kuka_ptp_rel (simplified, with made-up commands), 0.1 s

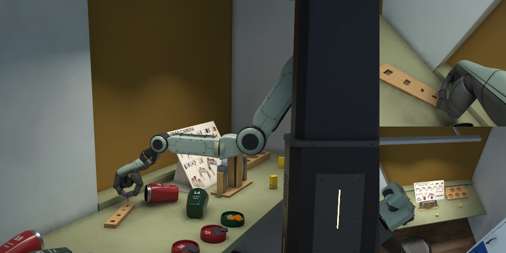R joints -76 25 67 0 -50 -1, 227 671 833, 2 8 -100, 23 97 8, 0, tips 22 44 128, 25 63 130, 8 54 76, -14 51 67. Torso joints 720. Base. Camera -1144 350 1327, 99 5 -16, 5 -100 -1

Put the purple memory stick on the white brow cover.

GRIP(0.4)
